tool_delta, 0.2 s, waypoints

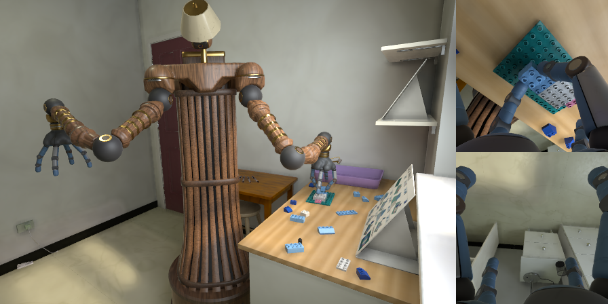R -801 279 1189, 0 100 0, 26 0 -97, 195, tips 0 -110 179, 109 0 179, 0 109 179, -109 0 179. L 537 511 1424, 0 100 0, 87 0 -49, 29, tips 0 25 179, 139 0 163, 0 -23 179, -140 0 163. Base. Camera 566, -1 20 98, 100 4 0

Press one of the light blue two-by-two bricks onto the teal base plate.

L499500512500500500485t500499500i501500499m500502499r499500499 B500500500
